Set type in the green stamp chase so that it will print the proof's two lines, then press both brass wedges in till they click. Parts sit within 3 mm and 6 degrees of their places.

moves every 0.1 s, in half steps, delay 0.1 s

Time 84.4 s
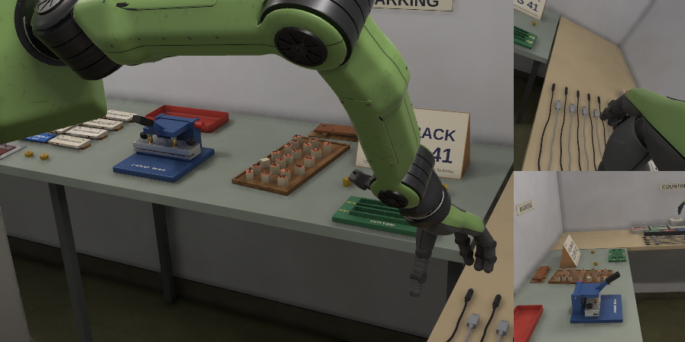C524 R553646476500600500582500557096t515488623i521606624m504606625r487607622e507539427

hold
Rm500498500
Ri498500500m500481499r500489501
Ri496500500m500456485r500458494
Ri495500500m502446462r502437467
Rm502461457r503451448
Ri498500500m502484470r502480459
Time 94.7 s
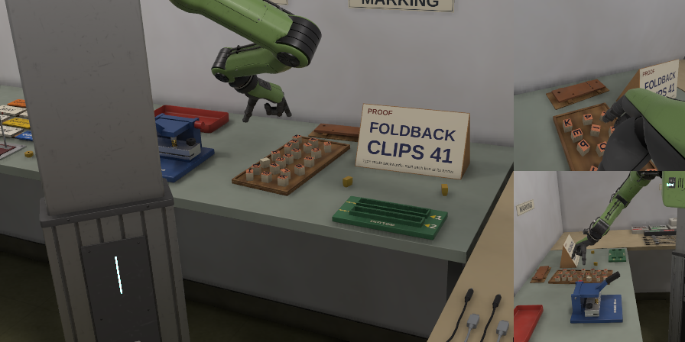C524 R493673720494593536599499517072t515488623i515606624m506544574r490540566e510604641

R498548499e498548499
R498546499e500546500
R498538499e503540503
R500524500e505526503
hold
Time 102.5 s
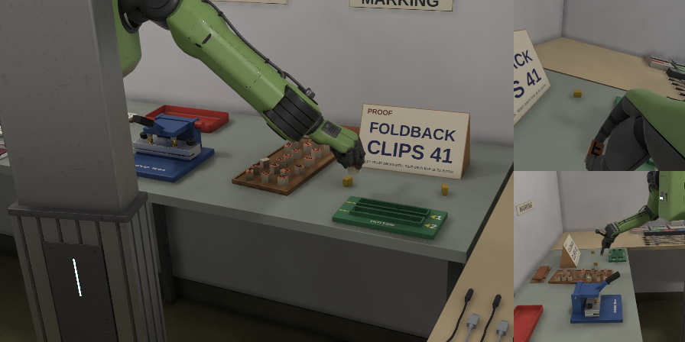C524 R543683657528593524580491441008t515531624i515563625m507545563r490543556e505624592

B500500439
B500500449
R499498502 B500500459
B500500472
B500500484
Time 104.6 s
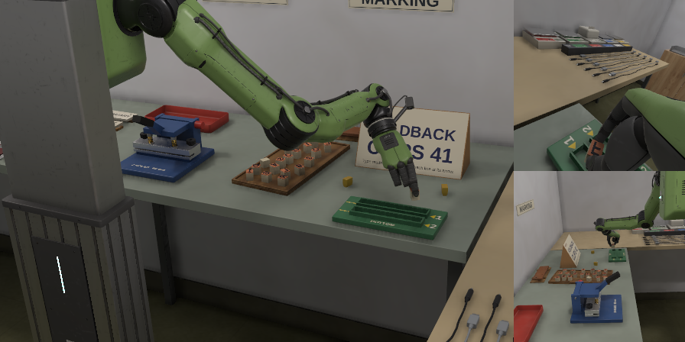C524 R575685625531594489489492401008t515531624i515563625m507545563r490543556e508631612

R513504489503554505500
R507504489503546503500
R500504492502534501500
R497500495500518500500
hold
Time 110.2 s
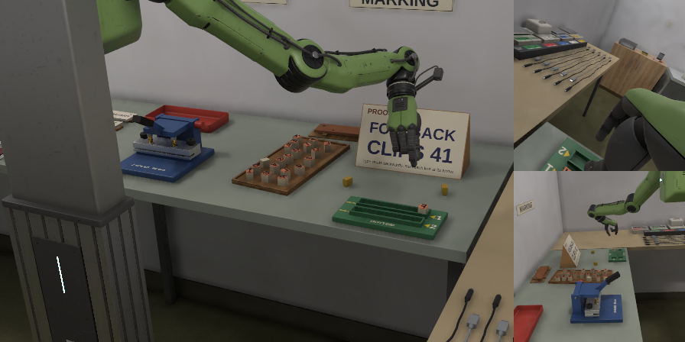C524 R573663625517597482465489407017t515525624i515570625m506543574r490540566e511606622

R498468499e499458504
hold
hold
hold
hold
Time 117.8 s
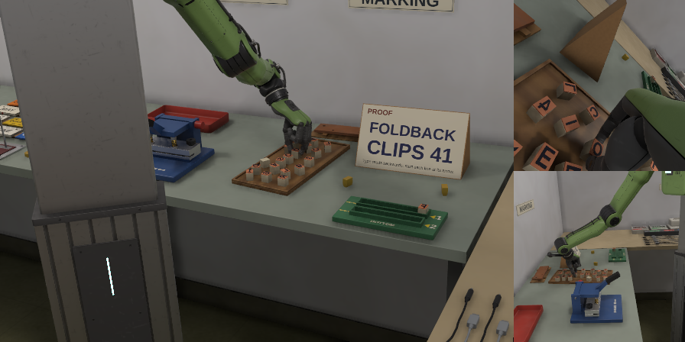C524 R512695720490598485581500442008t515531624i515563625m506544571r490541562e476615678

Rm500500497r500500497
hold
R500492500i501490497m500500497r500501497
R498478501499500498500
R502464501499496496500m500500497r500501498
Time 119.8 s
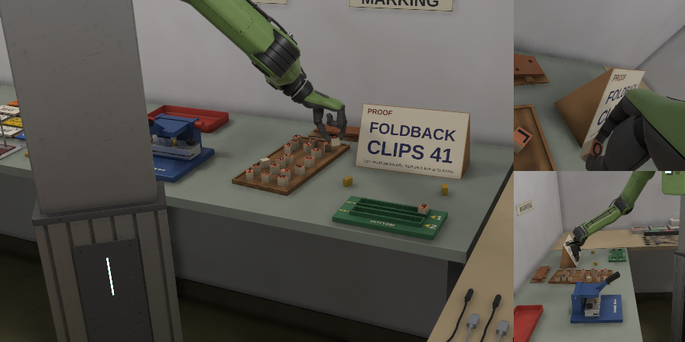C524 R537683707515598488599485501008t515531624i515563625m506545562r490543556e499608645

hold
B500500499
B500500490
B500500472
R501500496 B500500453
B500500441
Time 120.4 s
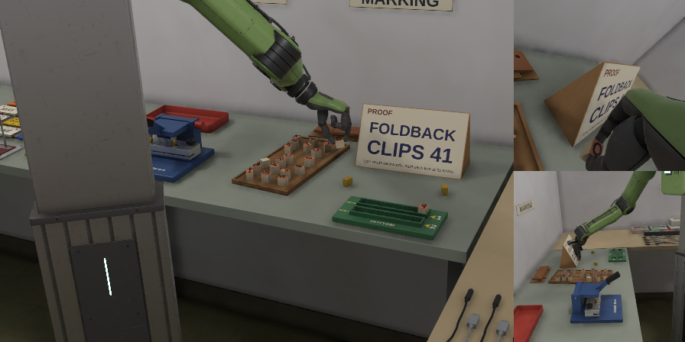C524 R541683701514598487599485496008t515531624i515563625m506545562r490543556e500608642

B500500438
B500500443
B500500457
B500500476
hold
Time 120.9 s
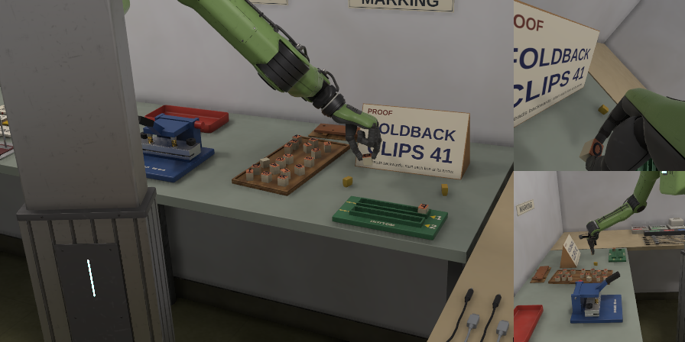C524 R554683671511598485596485477008t515531624i515563625m506545562r490543556e502608620

R499498504
hold
hold
hold
R502500499500498500500
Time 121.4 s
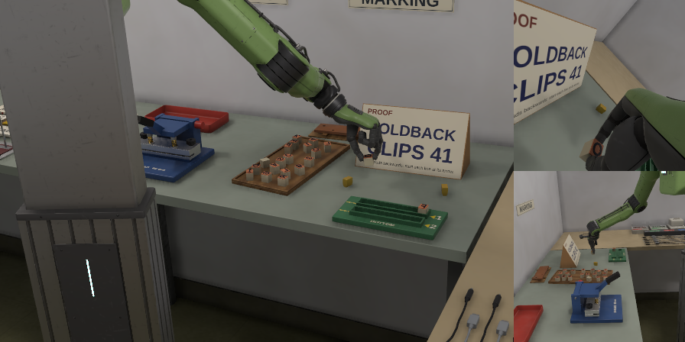C524 R554683672511598484596485477008t515531624i515563625m506545562r490543556e502608621

R513504491501490498500
R527506478501478498500
R543508462501464498500
R553508450499452498500
R559506443498446499500
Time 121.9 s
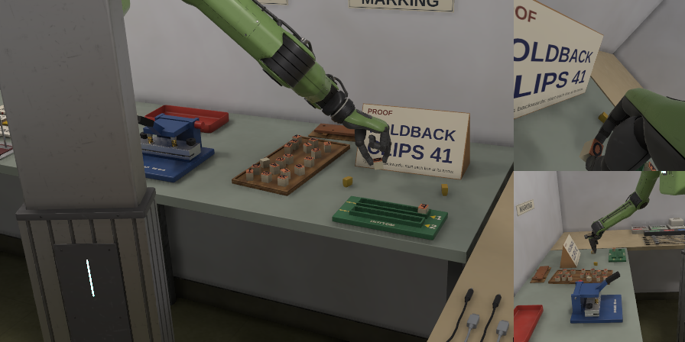C524 R562684665516598487599484501008t515531624i515563625m506545562r490543556e507601613

R556500445495446503500
R550496445493446504500
R546492444490444508500
R541490441489446510500
R533488438489446511500
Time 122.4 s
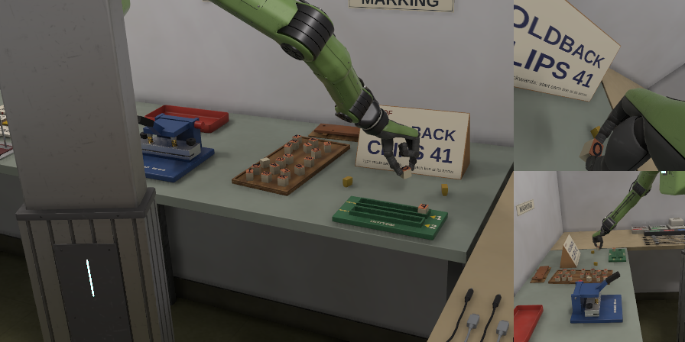C524 R575684650518598489587490549008t515531624i515563625m506545562r490543556e515584604

R524490434488448513500
R515492428490448514500
R501502419494450515500
R483510419496454514500
R469518430501464511500
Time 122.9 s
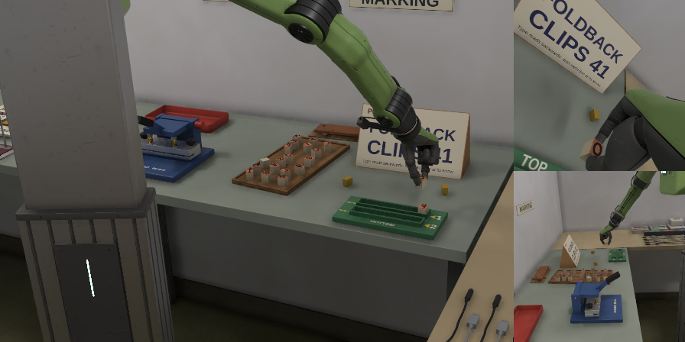C524 R578683631511599487557504582008t515531624i515563625m506545562r490543556e516579601

R468520448504476507500
R478514473503488503500
hold
hold
hold
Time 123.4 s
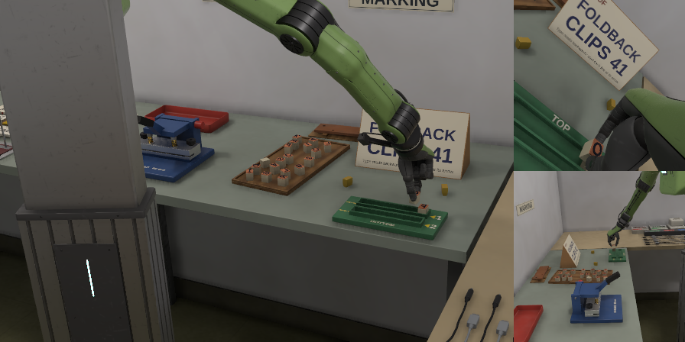C524 R573686624509599490547505588008t515531624i515563625m506545562r490543556e513583598

R498508501501500498500
R496516501501500496500
R496520499502500494500
R498520499502500494500
R498518499503500495500
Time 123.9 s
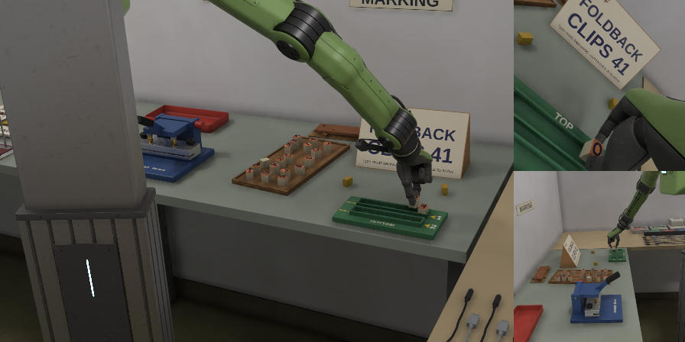C524 R573690624513599491547502588008t515531624i515563625m506545562r490543556e511587599

R498516499
R499512498501502496500
R500510500
R502508499501502496500
R503506497
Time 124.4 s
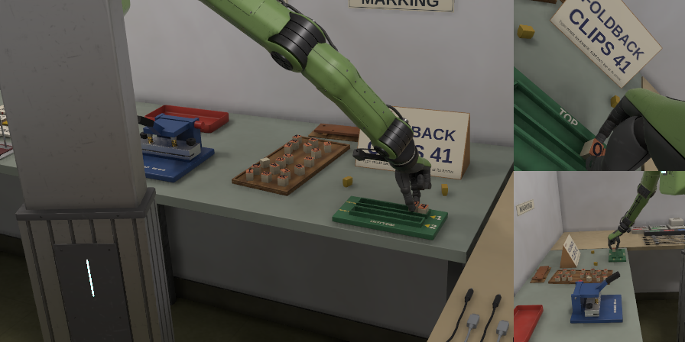C524 R573693624515598492548499588008t515531624i515563625m506545562r490543556e509591600

hold
hold
hold
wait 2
R501498498
hold
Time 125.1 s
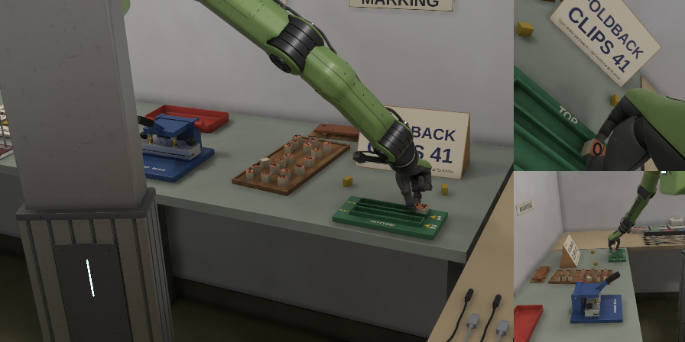C524 R573693624516598493548499588008t515531624i515563625m506545562r490543556e508592600

Rt500510497
hold
hold
Rt500505499i501495499
Rt500499500i500499500
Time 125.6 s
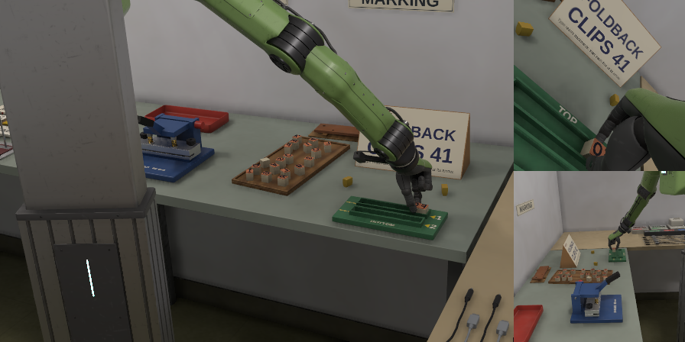C524 R574693624516598493548499588008t515531624i515563625m506545562r490543556e508592600

Rt500498500i500501500
Rt500497500i500502500
hold
hold
R500492500499500502500t500498500i500502500
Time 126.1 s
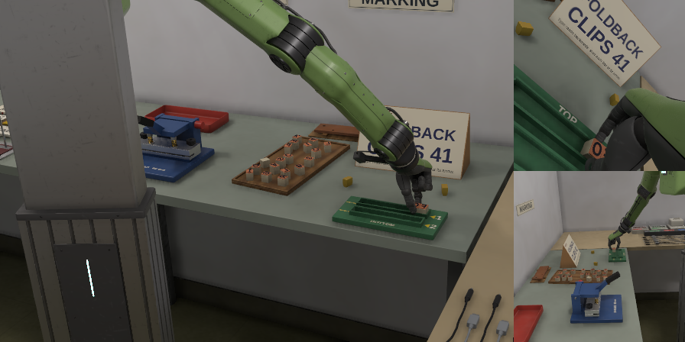C524 R574693623516598493548499588013t515528624i515566625m506545562r490543556e508592600

R502478501502498507500
R497464505503494513500t500498500m500499503r500499503
R486456515504490518500t500498500i500501500m500499507r500499505
R473464524502486517500i500501500m500498507r500499506
R465480530501482513500m500500503r500499506
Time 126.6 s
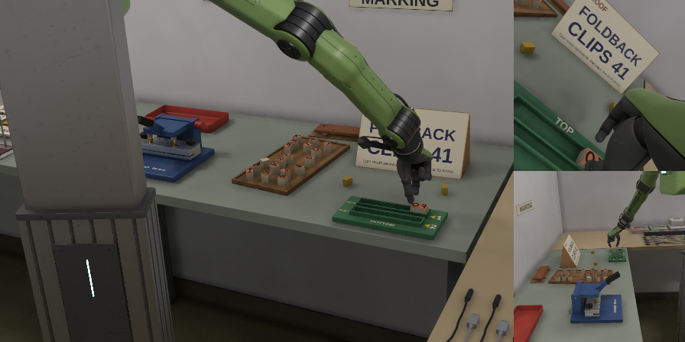C524 R572686625507600495543502590016t515525624i515568625m506544567r490542559e512585599

R469494525500484506500m500500502r500499505
R482498514m500500502
Rm500500502
Rm500500502r500500501
Rm500500502
Rm500500502 B500500504
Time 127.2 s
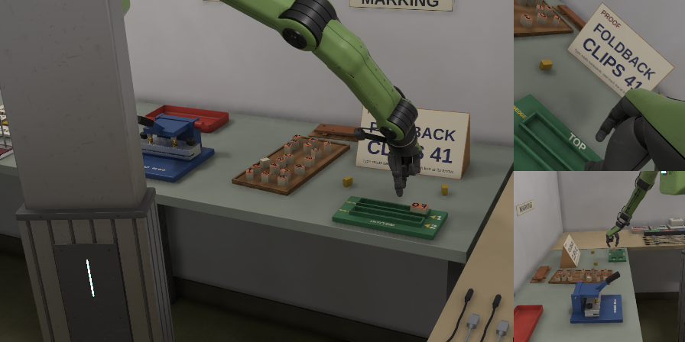C524 R566685629503600495535504593016t515525624i515569625m507543572r490541566e514580598

Rm500500502 B500500518
R499500502500500500500m500501502 B500500537
R499498504 B500500554
R498498506 B500500563
B500500564
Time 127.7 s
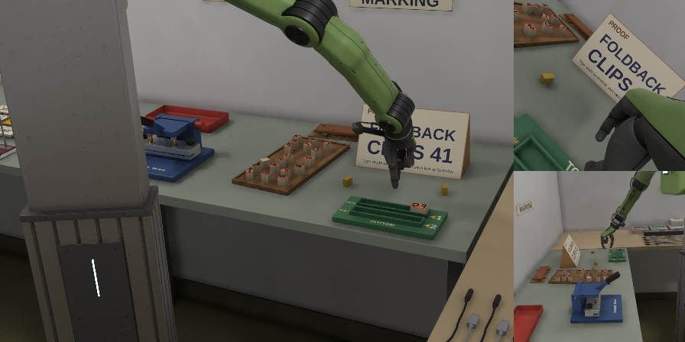C524 R565685644503600496527503596016t515525624i515569625m507543574r490541566e516580608

B500500558
B500500545
B500500527
R501500496
R502500494
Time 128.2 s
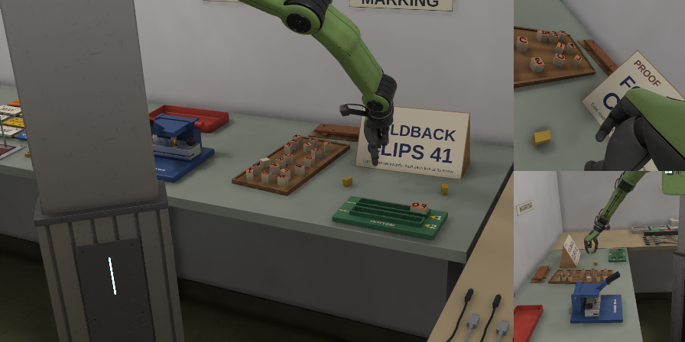C524 R557685675504600496509504600017t515525624i515569625m507544575r490541566e516580630

hold
hold
hold
hold
R480504505498494499500
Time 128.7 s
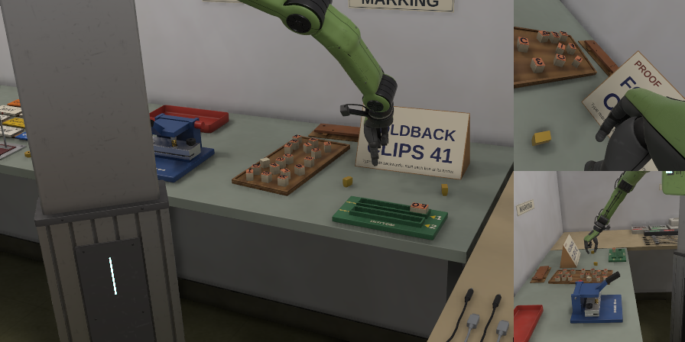C524 R558685674504600496509504600017t515525624i515569625m507544575r490541566e516580629

R456508511498486501500
R428510522498476501500
R408508527498468501500
R395504530498464501500
R387500528499464502500
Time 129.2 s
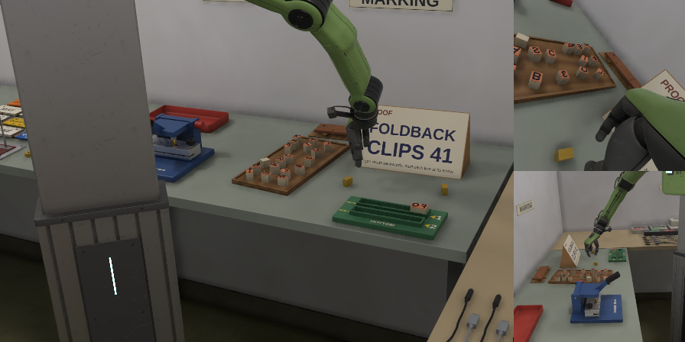C524 R544687677504600495493506600017t515525624i515569625m507544575r490541566e517577629

R386498525502464501500
R387498519504466499500
R390498516507468496500
R395500511508472494500
R417504507508480492500
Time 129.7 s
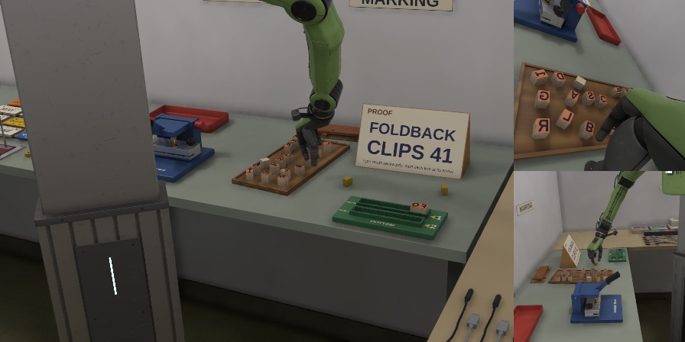C524 R513687684508600499461504592017t515525624i515569625m507544575r490541566e517575627

R439506504508488492500
R467506501505494495500
hold
hold
hold
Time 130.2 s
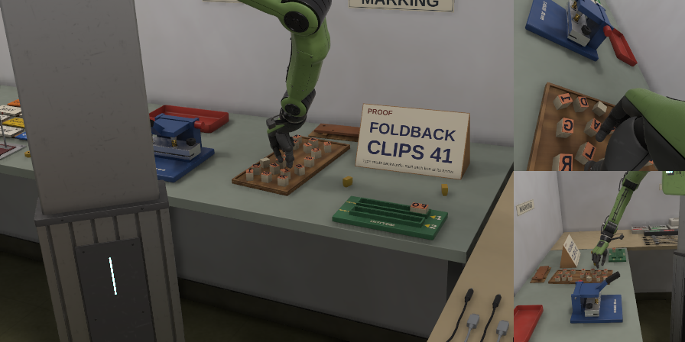C524 R502688684512599505454501589017t515525624i515569625m507544575r490541566e515579623

hold
R498508506505500495500
R496516514509500490500
R497524512509500488500
R496526507507500488500
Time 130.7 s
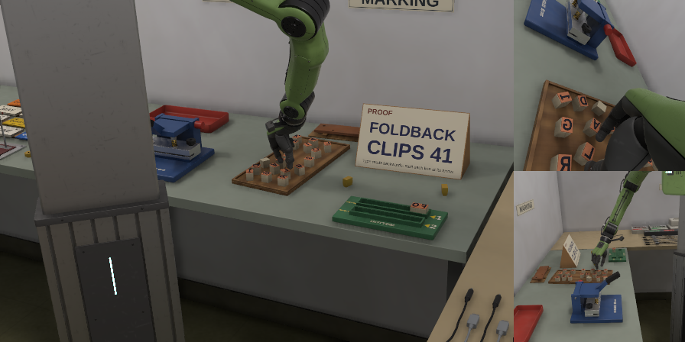C524 R502690686515599508454500589017t515525624i515569625m507544575r490541566e513582621

R498526501505500489500
R498522501505500491500
R498514499
hold
hold
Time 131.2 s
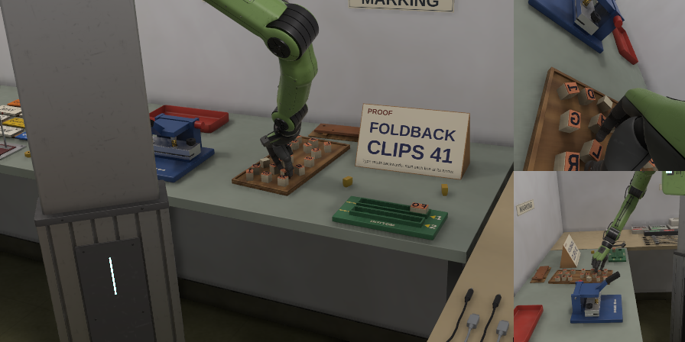C524 R502695687523596513453500588017t515525624i515569625m507544575r490541566e507590617

Rt500503500i499496500
Rt500504500i500495500
R500500500i500495500
Rt500503500i500494500
Rt500503500i500496500
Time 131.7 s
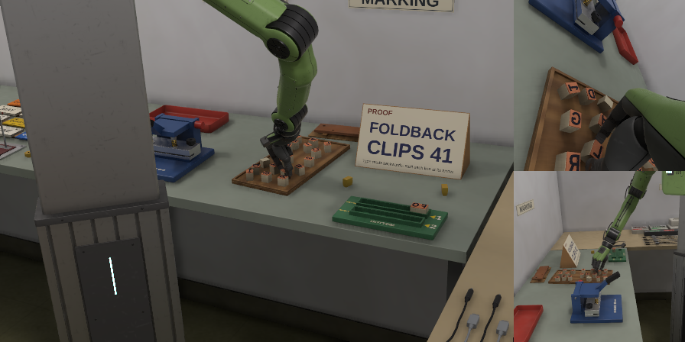C524 R502695687523596513453500588010t515528624i515563626m507544575r490541566e507590617

Rt500501500i500498499
Rt501505499i501494498m500500498r500500499
Rt501509498i502490497m500500497r500500497
Rt501511497i502489497m500500497
Rt501512497i502489497m500500497r500500497
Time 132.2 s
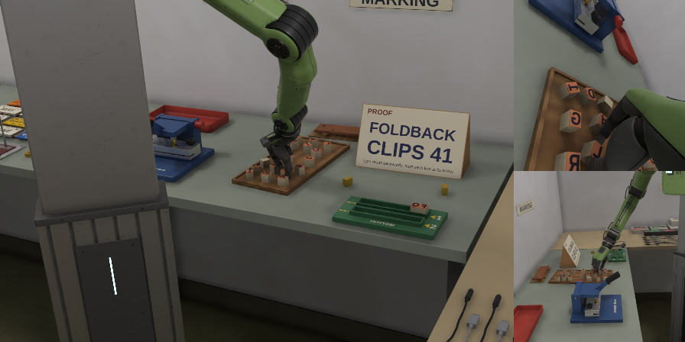C524 R502695687523596513453500588009t515529624i516561625m507544572r490541563e507590617

Rm500500497r500500497
Rm500500497
Rm500500497r500500497
hold
Rm500500497r500501497
hold
Rm500500497r500501498
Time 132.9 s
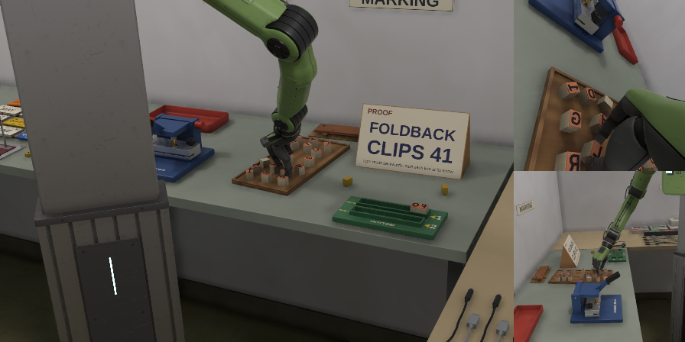C524 R502695687523596513453500588009t515529624i516561625m507544565r490542557e507590617

hold
hold
R501486502497500503500m500501498r500501499
R503470503494500507500
R511454505489500511500
R523450506484502512500
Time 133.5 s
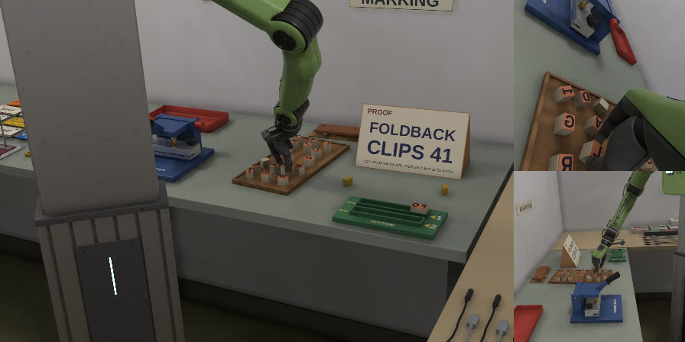C524 R503690687519598509453501588009t515529624i516561626m507545562r490543556e512583621

R551458512481510507500
R573468513481516503500
R575478512485518500500
R556486507490516497500
R531494502
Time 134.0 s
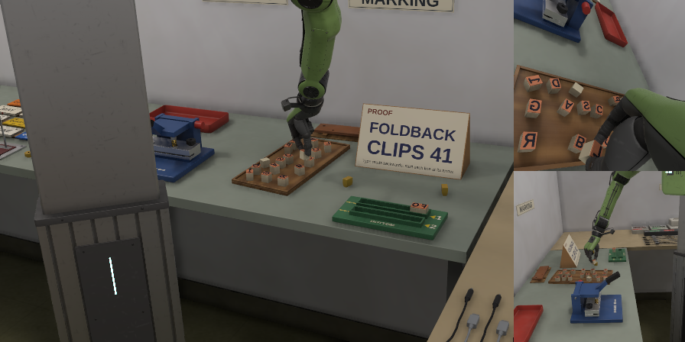C524 R518683690515599493464512592009t515529624i516561626m507545562r490543556e521568636

hold
hold
Rt502512497
R499498502
R500490500e500490500
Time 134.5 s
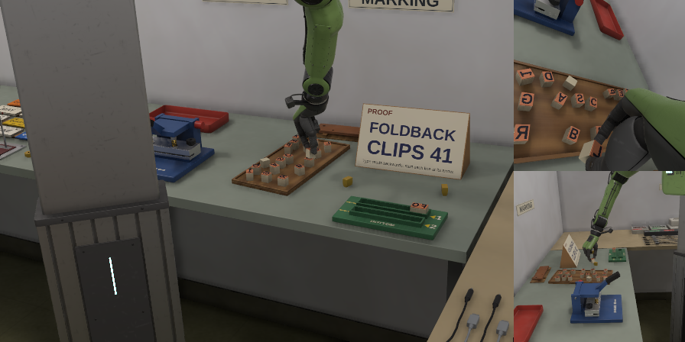C524 R519682690516598492465513593009t515529624i516562626m507545562r490543556e521568637

R500474500e500474500
R499460498e500460500
R499456498e500458500
R499466498e500468500
hold
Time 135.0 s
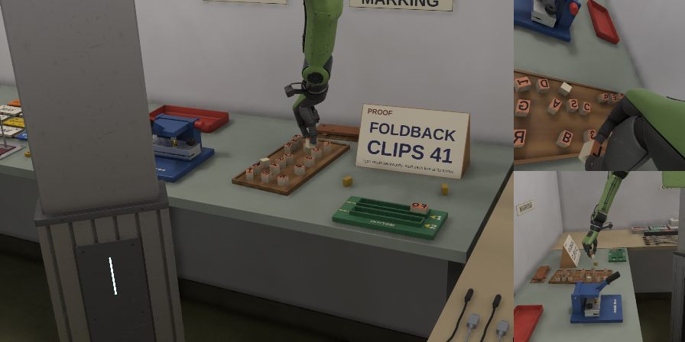C524 R519674689516598492465513593009t516530624i516562626m507545562r490543556e521560636

hold
hold
hold
hold
B500500499
B500500489
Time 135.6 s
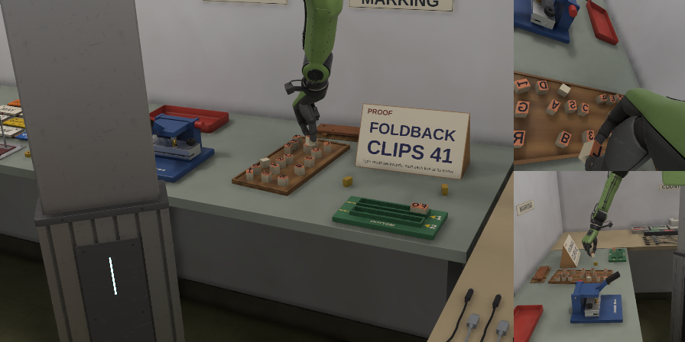C524 R519674690516598492465513593009t516530624i516562626m507545562r490543556e521559636

B500500473
B500500454
R501500496499502502500 B500500440
R501500496 B500500433
B500500432
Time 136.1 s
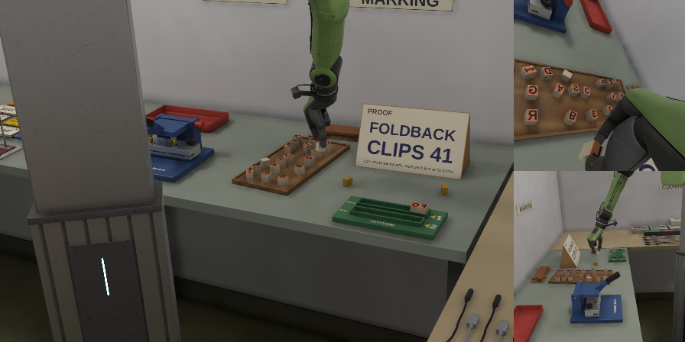C524 R528674672514598490479513597009t516530624i516562626m507545562r490543556e522559617

R500500500 B500500437
B500500447
R499500502 B500500462
R499500504 B500500481
hold
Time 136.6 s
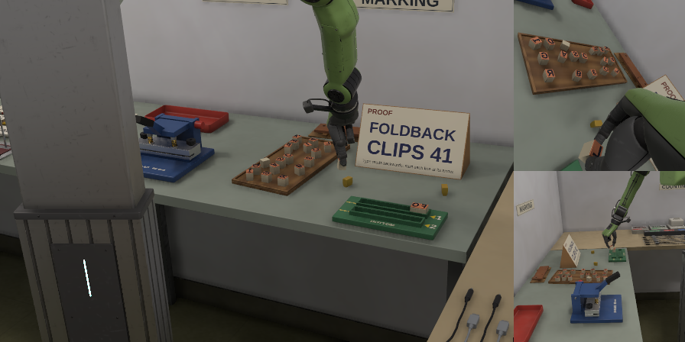C524 R536674647512598487498513599009t516530624i516562626m507545562r490543556e520559596

R498500506
hold
hold
hold
R515504490501506498500
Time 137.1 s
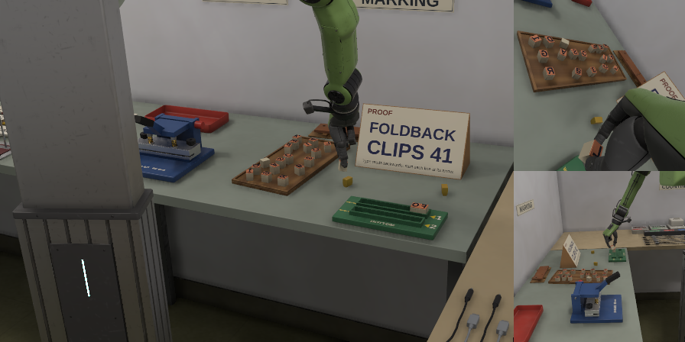C524 R536674648512598487498513599009t516530624i516562626m507545562r490543556e520559597

R534510480501514498500
R556516468503524497500
R572522457503532495500
R582526450505538491500
R587526447505540489500
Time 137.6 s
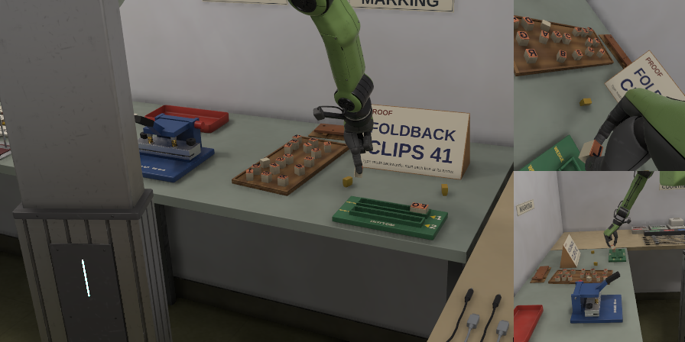C524 R548677640512598487517511598009t516530624i516562626m507545562r490543556e516566593

R582528450506538487500
R573530453506536487500
R555528463505530489500
R540522474503524490500
R522512487
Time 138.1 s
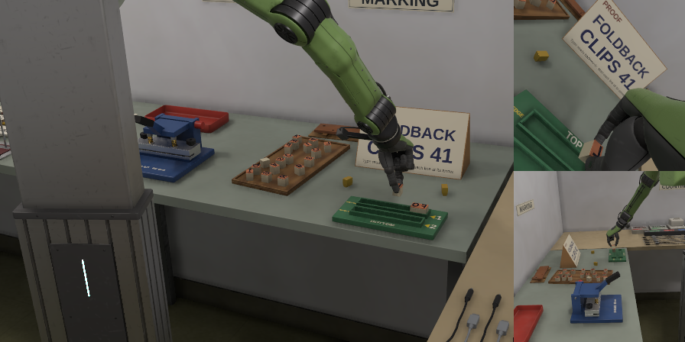C524 R567684628517598487547504588009t516530624i516562626m507545562r490543556e509579593

hold
hold
hold
R500510500501500498500
R499520498499498496500
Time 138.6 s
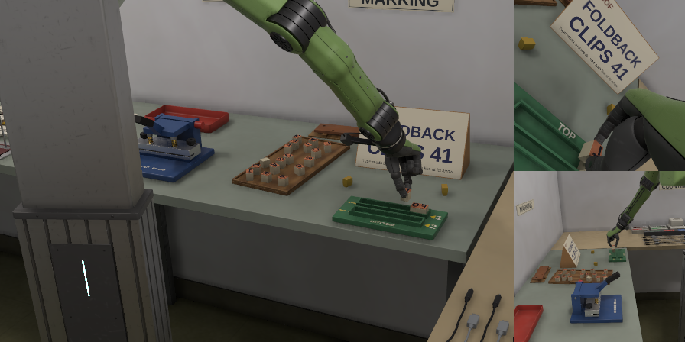C524 R569686627519597486550502587009t516530624i516562626m507545562r490543556e509581593

R497524497500498494500
R498522499501498496500
R500518500503500497500
R500516500
R501514498501500496500
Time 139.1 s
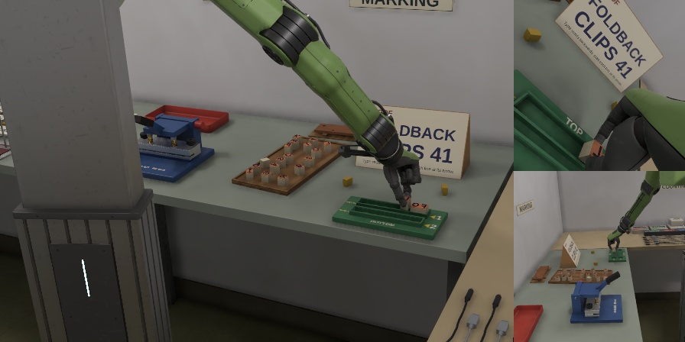C524 R569691627523597488549500587009t516530624i516562626m507545562r490543556e505588596

R501512498
R501508496
R503504497501502498500
R502502499
hold
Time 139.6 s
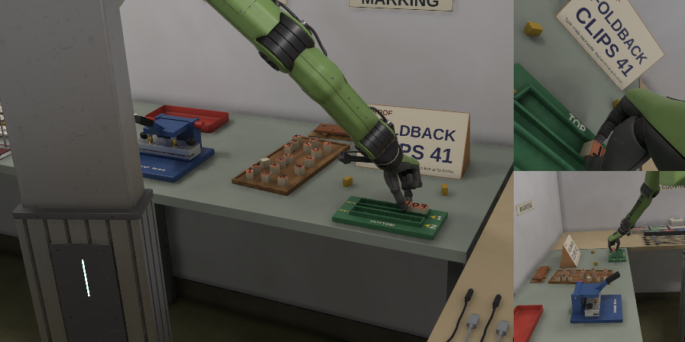C524 R569693626524596488550499587009t516530624i516562626m507545562r490543556e504590598

hold
Rt502509498i501492498
Rt501503499i500497499
Rt500499500i500501500
R500500500t500498500i500502500
Rt500497500i500503500
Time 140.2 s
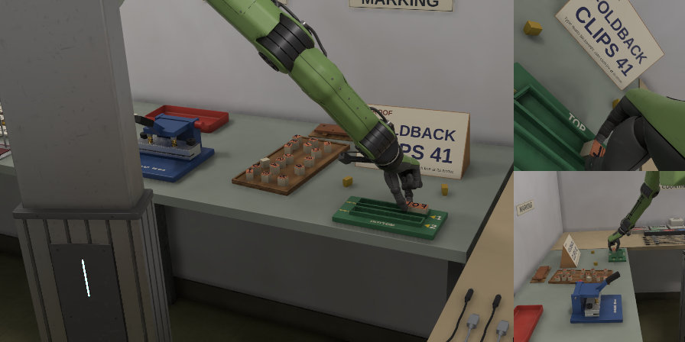C524 R569693626524596488550499587011t516528624i516564626m507545562r490543556e504591598

Rt500497500
Rt500499500i500503500m500500501r500500501
Rm500499505r500499505
R500496500t499498500i499503500m500498507r500497506
R500484500501500502500m500498508r500498507
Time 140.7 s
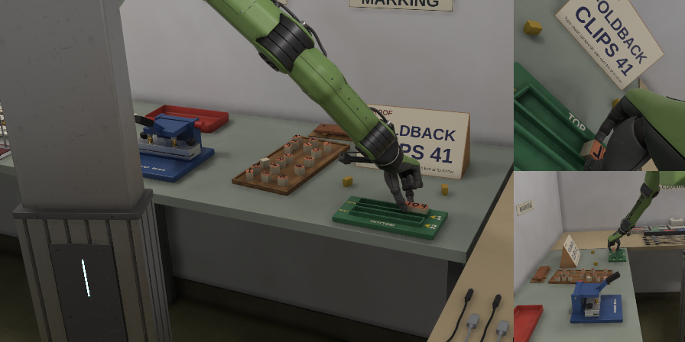C524 R569693626524596488550498587015t516526624i516567626m507544566r490542559e503591598

R499470498500498506500m499500506r500499505
R488458493501488511500m499501504
R468458487500478515500m500500502r500500502
R447472480500466516500m500500502
R432486476498460514500
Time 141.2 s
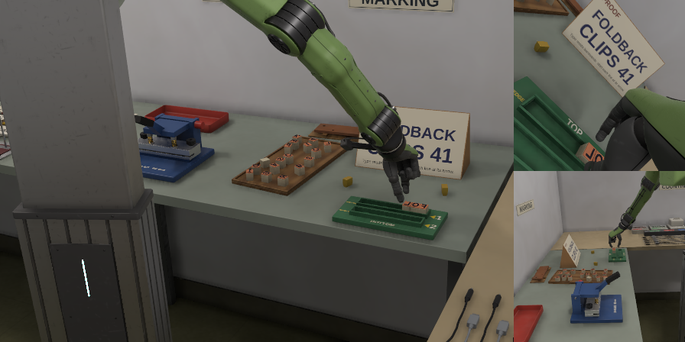C524 R565685625517598490540503592017t515524624i515570626m506543573r490540565e508581593

R434494474499464510500
R446498479500472508500
R468500489501484504500
hold
R498498499
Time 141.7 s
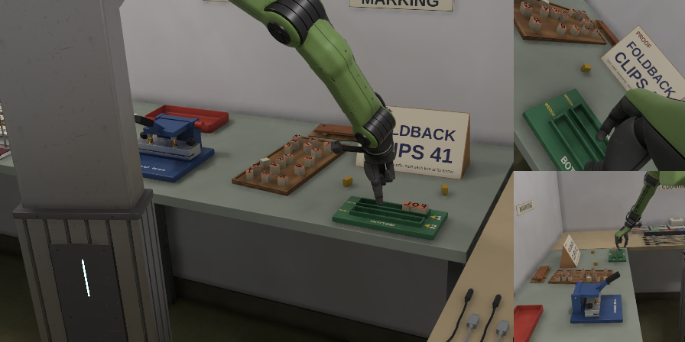C524 R552685620512599493516505599017t515524624i515570626m506543574r490540566e508575587

hold
hold
B500500505
B500500515
B500500528
